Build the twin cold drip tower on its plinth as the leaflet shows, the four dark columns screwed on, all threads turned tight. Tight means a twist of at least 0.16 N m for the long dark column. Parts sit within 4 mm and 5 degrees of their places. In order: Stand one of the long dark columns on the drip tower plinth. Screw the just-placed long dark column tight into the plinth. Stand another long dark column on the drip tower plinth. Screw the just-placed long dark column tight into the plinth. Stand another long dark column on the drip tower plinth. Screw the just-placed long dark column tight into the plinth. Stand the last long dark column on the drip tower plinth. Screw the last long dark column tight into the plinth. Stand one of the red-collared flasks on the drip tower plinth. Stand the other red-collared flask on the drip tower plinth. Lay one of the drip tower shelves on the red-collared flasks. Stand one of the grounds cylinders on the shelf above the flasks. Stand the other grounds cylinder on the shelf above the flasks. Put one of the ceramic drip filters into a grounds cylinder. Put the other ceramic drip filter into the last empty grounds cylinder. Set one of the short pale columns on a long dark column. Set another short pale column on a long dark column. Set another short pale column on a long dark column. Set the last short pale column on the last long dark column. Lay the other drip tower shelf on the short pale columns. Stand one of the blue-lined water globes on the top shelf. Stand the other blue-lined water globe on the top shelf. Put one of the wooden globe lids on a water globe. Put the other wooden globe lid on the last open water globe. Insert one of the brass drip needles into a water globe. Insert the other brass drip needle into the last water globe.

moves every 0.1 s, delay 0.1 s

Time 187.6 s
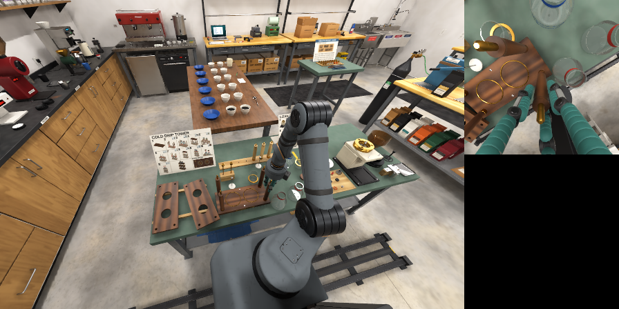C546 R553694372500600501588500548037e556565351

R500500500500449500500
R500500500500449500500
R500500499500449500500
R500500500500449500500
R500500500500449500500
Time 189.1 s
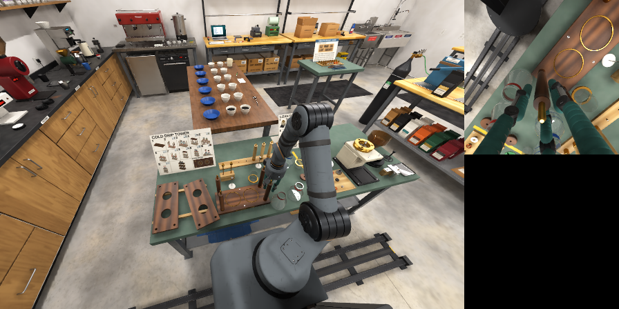C546 R553694372500600499404500471038e557566349

R500500500500449500500
R500500500500449499500
R500500500500449499500e500502495
R500500500500449500500
R501500499500449500500
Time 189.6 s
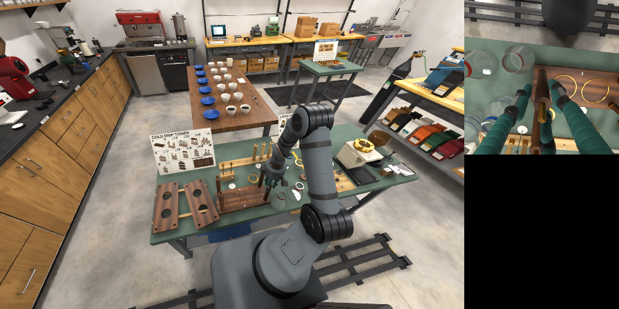C546 R553694372501600500470500404038e557567348

R500500501500449500500
R499500501500449500500
R500500500500449500500
R501500499500449499500
R501500500500449499500
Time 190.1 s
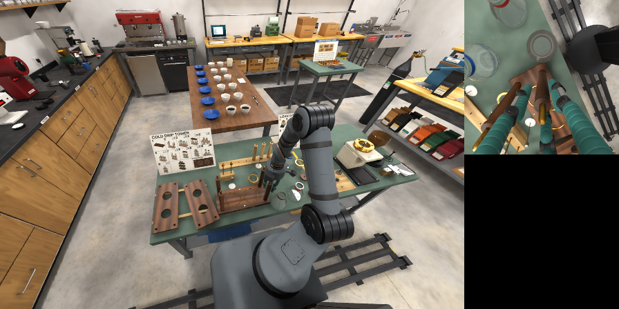C546 R553694372500600500562500422038e557566348

R499500501500449500500
R499500500500449500500
R500500500500452500500
R500500500500470500500
hold
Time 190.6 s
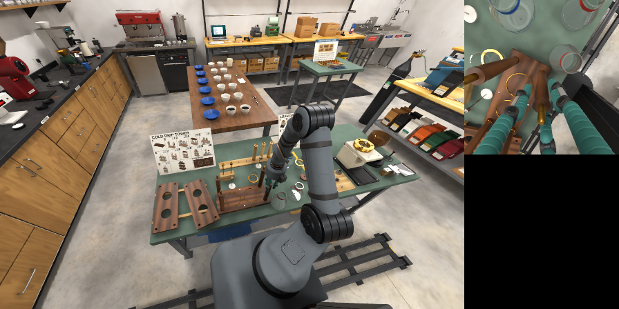C546 R553694372500600500600500495038e558566348

R500500500
hold
R500500500500501500477
R500500500500505500500
R500500500500512500500
R500500500500528500500
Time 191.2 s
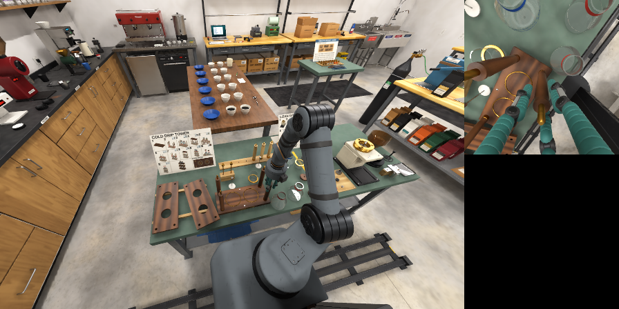C546 R553694372500600501599500490029e558566348

R500500501500543500500e500500499
R501500501500550500500
R501500501500552500500
R501500501500552500500
R501500501500552500500
